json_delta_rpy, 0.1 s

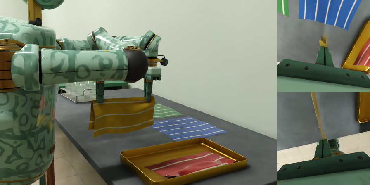R 303 124 161, 0 -1 -100, 41 -91 1, 2. L 483 201 156, -1 1 -100, 42 -91 -1, 2. Base. Camera 370 -927 400, 7 98 -20, 100 -6 3

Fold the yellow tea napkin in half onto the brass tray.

{"right": {"grip": 0.03}, "left": {"grip": 0.03}, "base": {"forward": 7.0, "left": -6.5, "turn_left": 0.0}}
